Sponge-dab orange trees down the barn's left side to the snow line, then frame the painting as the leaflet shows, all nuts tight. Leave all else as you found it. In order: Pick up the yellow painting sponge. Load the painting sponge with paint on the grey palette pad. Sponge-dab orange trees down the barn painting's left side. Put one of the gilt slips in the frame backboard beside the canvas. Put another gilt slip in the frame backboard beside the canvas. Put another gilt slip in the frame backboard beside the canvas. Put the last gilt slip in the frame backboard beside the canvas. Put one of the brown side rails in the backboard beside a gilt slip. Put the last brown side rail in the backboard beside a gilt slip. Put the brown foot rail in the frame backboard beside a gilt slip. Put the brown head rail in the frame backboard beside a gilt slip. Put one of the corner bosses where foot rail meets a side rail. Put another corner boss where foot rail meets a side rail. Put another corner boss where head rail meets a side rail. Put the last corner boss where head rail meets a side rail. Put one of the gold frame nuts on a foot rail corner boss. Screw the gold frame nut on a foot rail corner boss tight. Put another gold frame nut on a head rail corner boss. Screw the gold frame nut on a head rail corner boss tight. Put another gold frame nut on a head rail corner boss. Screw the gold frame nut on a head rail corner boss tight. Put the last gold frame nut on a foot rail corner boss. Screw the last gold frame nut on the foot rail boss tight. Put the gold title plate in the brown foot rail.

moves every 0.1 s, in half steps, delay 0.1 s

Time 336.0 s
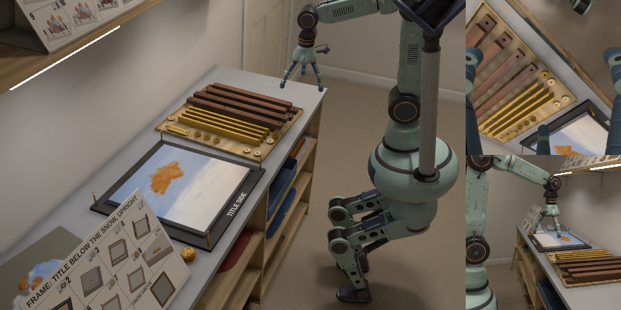C536 R566720670500600500483500401142t500418647i571541647m429541647e647635648

hold
R500496500
R500486500e500486500
R500472500e500472500
R500462500e502462500
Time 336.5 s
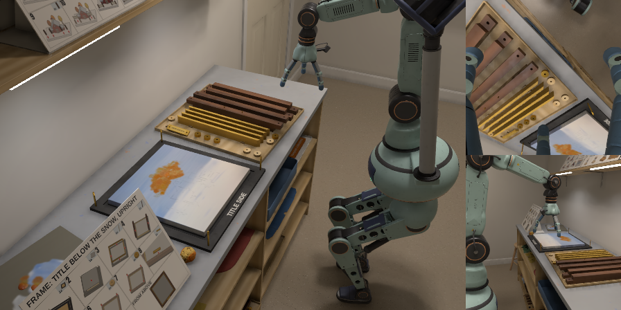C536 R566717670500600500483500402142t500418647i571541647m429541647e647634648

R500454500e502462500
R500448500e502462500
R498456500e502462500
R498462500e500462500
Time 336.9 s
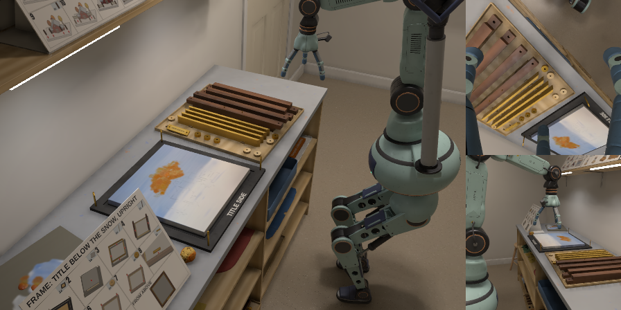C536 R566707670500600500483500402142t500418647i571541647m429541647e647626648

R498460500e500460500
R500458500e502458500
R500460500e502458500
R500460500e500458500
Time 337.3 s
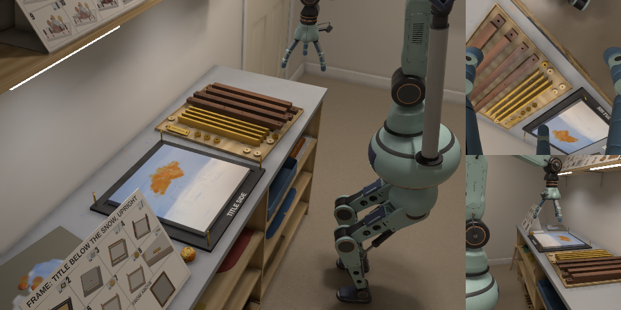C536 R566696670500600500483500402142t500418647i571541647m429541647e647615649

R498460500e500458500
R498460500e500456500
R500460500e500454500
R500462502e500454500
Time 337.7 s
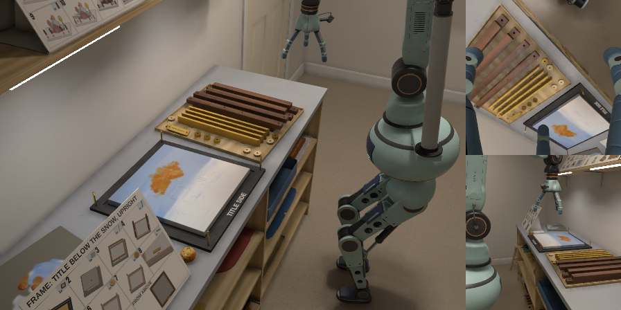C536 R565689670500600500483500402142t500418647i571541647m429541647e647608649

R500470502e498454500
R502486500e496464502
hold
R502502498
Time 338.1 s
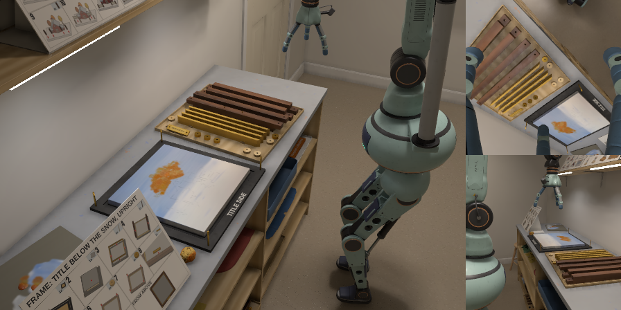C536 R565684670501600500483500401142t500418647i571541647m429541647e647598649

hold
R502496500
hold
R498502510500502500500t500509500i492495500m508495500
